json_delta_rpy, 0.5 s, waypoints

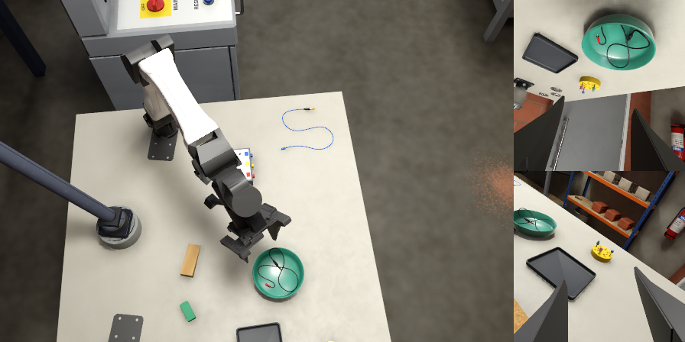R 294 -379 130, 78 60 -17, 57 -59 57, 75. L 349 -57 141, 47 -52 -71, 71 71 -4, 75. Camera 397 -360 1151, -6 43 -90, 100 9 -2

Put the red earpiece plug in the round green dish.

{"left": {"position": {"x": -4.9, "y": 5.3, "z": 11.2}, "rotation": {"roll": -0.9, "pitch": -0.8, "yaw": 0.0}, "grip": 0.99}}
